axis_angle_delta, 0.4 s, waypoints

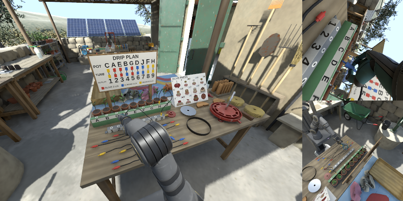R 621 101 989, 76 -49 -43, 58 81 10, 1, tips 15 29 90, 16 48 91, 5 38 53. Base. Head -20 34. Camera 23 129 1512, 78 -28 -57, -34 -94 0

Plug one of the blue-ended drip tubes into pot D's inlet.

position: 8.7 -1.1 -0.7; rotation: -0.78 -0.57 0.25 14.2; gripper: 0.0; thumb: 0.2 1.6 -0.8; index: 0.3 -1.5 -0.9
base: 0.0 0.0 0.0
